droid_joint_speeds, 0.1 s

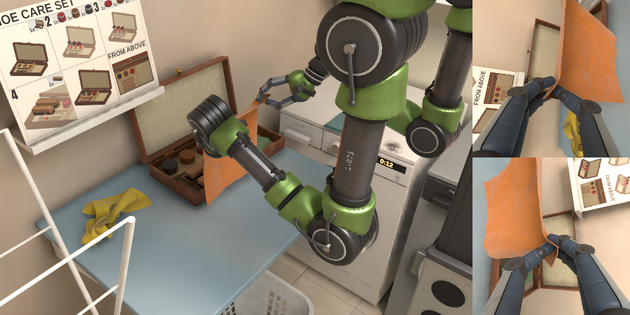R joints 4 -6 124 27 -100 -21, 531 -119 1183, 75 55 -38, 46 -1 89, 0, tips 0 -2 144, 12 2 147, -12 5 147. L joints 2 -7 125 26 -99 -20, 531 110 1183, 75 -55 -38, -45 0 -89, 0, tips 0 6 145, 12 -3 147, -12 -1 147. Torso joints 839. Base. Camera -179 808 1815, 53 -61 -59, -75 -66 -1

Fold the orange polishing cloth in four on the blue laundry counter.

[0.00, 0.00, 0.00, 0.00, 0.00, 0.00, 1.00, 0.000, 0.000, 0.000, 0.000, 0.000, 0.000, 0.000, 0.000, 0.000, 0.00, 0.00, 0.00, 0.00, 0.00, 0.00, 1.00, 0.000, 0.000, 0.000, 0.000, 0.000, 0.000, 0.000, 0.000, 0.000, 0.000, 0.000, 0.000, 0.00]
